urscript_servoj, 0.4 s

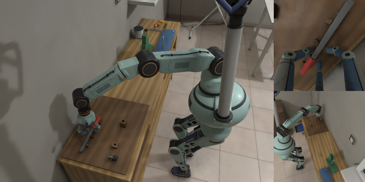R joints -32 67 42 -6 63 35, 556 373 42, 0 0 -100, 100 0 0, 45, tips 0 -30 147, 27 16 147, -26 15 146. Torso joints 246. Base. Camera 90 969 1018, 21 -68 -70, -96 -28 -2
servoj([-0.5656, 1.1624, 0.7376, -0.1001, 1.1083, 0.6062])
rq_move(174)
set_thumb([0.000, -0.030, 0.147])
set_index([0.027, 0.016, 0.147])
set_middle([-0.026, 0.015, 0.146])
set_torso([0.246])
set_base([0.000, 0.000, 0.0000])

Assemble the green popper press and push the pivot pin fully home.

servoj([-0.5652, 1.1758, 0.7311, -0.1007, 1.0985, 0.6066])
rq_move(204)
set_thumb([0.000, -0.021, 0.147])
set_index([0.018, 0.011, 0.147])
set_middle([-0.020, 0.012, 0.146])
